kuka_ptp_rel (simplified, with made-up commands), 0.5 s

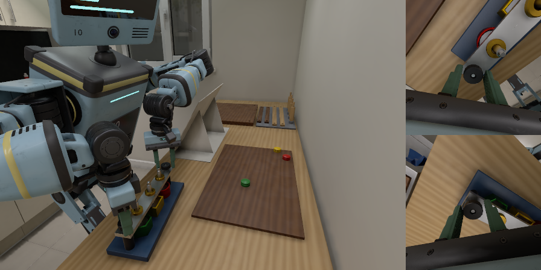R joints 111 80 -88 132 -91 90 4, 356 -349 96, 0 0 -100, -75 66 0, 39. L joints 131 -3 -104 104 103 -71 45, 335 -90 98, 0 0 -100, -85 -53 0, 39. Torso joints 432. Base. Camera 650 -664 478, -27 88 -39, 96 29 -3

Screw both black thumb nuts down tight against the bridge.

R: PTP_REL {A1 -2.17, A2 -0.19, A3 1.60, A4 -0.23, A5 -0.35, A6 0.14, A7 -57.70}
L: PTP_REL {A1 3.66, A2 -1.15, A3 -3.79, A4 0.09, A5 3.41, A6 5.03, A7 54.50}
SET_torso({t1 2.4})
